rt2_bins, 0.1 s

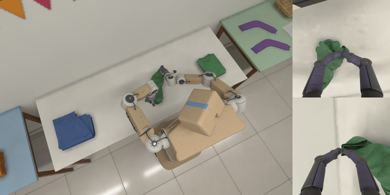R 589 -73 170, 81 -8 -58, -57 6 -82, 0, tips 0 -7 147, 0 8 148. L 374 130 131, 1 0 -100, 16 99 0, 0, tips 0 10 144, 0 -6 144. Base. Camera -28 331 1512, 30 -12 -94, -43 -90 -2

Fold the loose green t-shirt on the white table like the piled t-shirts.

0 128 128 128 128 128 128 255 128 128 128 128 128 128 128 128 130 128 128 128 255 128 128 128 128 128 128 128 128 128
